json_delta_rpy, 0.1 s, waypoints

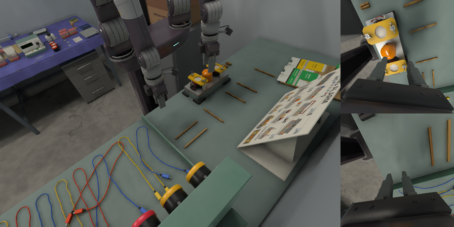R 340 -203 100, 0 1 -100, 99 -14 0, 27. L 372 72 159, 0 0 -100, 88 -47 0, 54. Base. Camera 807 -448 618, -56 34 -75, 64 76 -13

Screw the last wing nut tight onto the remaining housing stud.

{"right": {"position": {"x": 0.0, "y": 0.5, "z": 0.2}, "rotation": {"roll": -0.3, "pitch": 0.2, "yaw": 0.1}}, "left": {"position": {"x": -20.0, "y": 80.5, "z": 12.0}, "rotation": {"roll": 0.2, "pitch": 0.4, "yaw": 14.2}, "grip": 0.71}, "base": {"forward": 0.0, "left": -0.2, "turn_left": 0.0}}
